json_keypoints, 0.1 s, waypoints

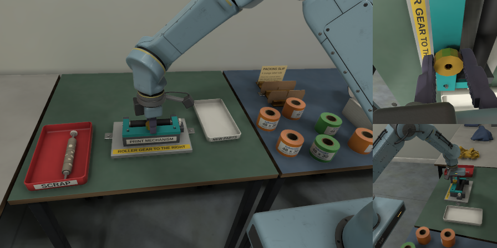R 437 404 75, -1 -1 -100, 99 14 -1, 28. Camera -63 432 510, 75 -18 -64, -18 -98 7
{"arm": {"points": [438.3, 405.0, 195.4, 413.7, 401.0, 75.6, 461.1, 407.7, 75.2]}}

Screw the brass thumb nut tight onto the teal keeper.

{"arm": {"points": [439.9, 415.8, 195.3, 428.6, 422.3, 75.3, 450.9, 407.0, 75.4]}}
